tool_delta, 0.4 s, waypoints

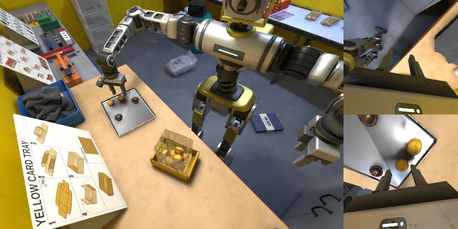R -314 629 652, 0 100 0, -97 0 23, 52. L 358 478 208, 0 100 0, -47 0 -89, 44. Base. Camera 689, -3 79 62, 100 4 0

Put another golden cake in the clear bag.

R499500510
